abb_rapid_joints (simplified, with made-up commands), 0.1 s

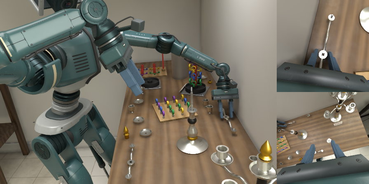R joints 134 65 -107 119 -78 81 37, 434 -254 1183, 41 12 -90, 27 -96 0, 52. L joints 75 32 -104 40 -51 56 -78, 618 269 819, 15 -44 -89, -94 -34 0, 32. Torso joints 427. Base. Camera 684 -807 1439, -38 83 -41, 92 37 -10
T_ROB_R: MoveAbsJ [134.0,65.3,-107.0,118.6,-78.2,81.4,37.1], v10, fine, tool0;
T_ROB_R: g_MoveTo 52.4;
T_ROB_L: MoveAbsJ [74.6,32.1,-104.4,40.0,-51.0,56.1,-77.6], v10, fine, tool0;
T_ROB_L: g_MoveTo 32.2;
Set_torso [427.1];
Set_base [0.0,0.0,0.0];

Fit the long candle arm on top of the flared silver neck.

T_ROB_L: g_MoveTo 1.2;
